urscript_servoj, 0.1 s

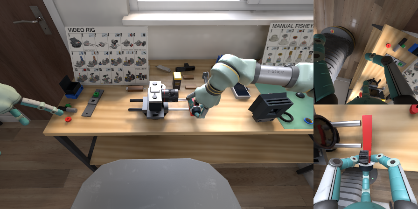R joints 89 46 -98 116 -127 84 -11, 488 -178 83, 19 14 -97, -50 -83 -22, 25, tips 0 -19 144, 17 10 145, -19 12 145. L joints 118 79 -108 123 -120 117 55, 356 399 191, 0 0 -100, 64 77 0, 120, tips 0 6 145, 86 -49 137, -86 -49 138. Torso joints 296. Base. Head -1 49. Camera 103 -1 567, 65 -1 -76, -2 -100 0
servoj([1.5521, 0.8069, -1.7021, 2.0159, -2.2141, 1.4739, -0.1974]) # right
rq_move(210) # right
set_thumb([0.000, -0.019, 0.144]) # right
set_index([0.017, 0.010, 0.145]) # right
set_middle([-0.019, 0.012, 0.145]) # right
servoj([2.0591, 1.3723, -1.8803, 2.1527, -2.0883, 2.0396, 0.9613]) # left
rq_move(40) # left
set_thumb([0.000, 0.006, 0.145]) # left
set_index([0.086, -0.049, 0.137]) # left
set_middle([-0.086, -0.049, 0.138]) # left
set_torso([0.296])
set_base([0.000, 0.000, 0.0000])
set_head([-0.0180, 0.8596])

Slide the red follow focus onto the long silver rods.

servoj([1.5567, 0.7955, -1.7064, 2.0261, -2.2318, 1.4845, -0.1787]) # right
rq_move(208) # right
set_thumb([0.000, 0.012, 0.123]) # right
set_index([-0.024, -0.010, 0.106]) # right
set_middle([0.022, -0.013, 0.107]) # right
set_index([0.087, -0.050, 0.137]) # left
set_base([0.000, 0.000, 0.0001])
